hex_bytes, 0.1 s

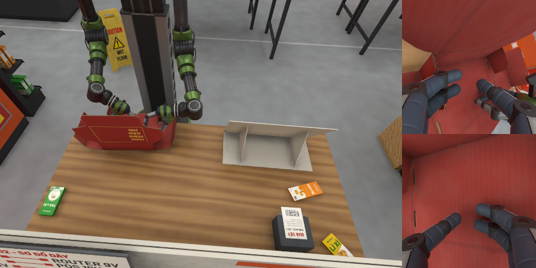R -334 931 739, 33 88 -35, -94 33 -6, 18, tips 0 -19 146, 12 18 147, -12 13 144. L -223 849 668, -74 58 -33, -67 -64 37, 20, tips 0 19 145, 12 -18 147, -12 -19 147. Base. Camera 955, 2 80 61, 100 -2 0

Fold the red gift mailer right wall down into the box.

800800800800800800ABA80080080080080080080080C7FE7D27F87F2800800800B18800800800800800800800800800800800800
